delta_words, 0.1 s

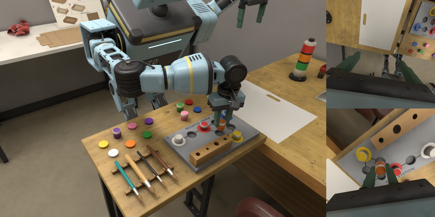R 207 542 649, -1 100 -1, -97 -2 -25, 28. L 353 294 992, 0 100 0, -83 0 -56, 110. Base. Camera 610, 0 59 80, 100 0 0

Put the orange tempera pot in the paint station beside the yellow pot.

R down 21 away 1 tipaway 0 close 28 L right 0 B500500500
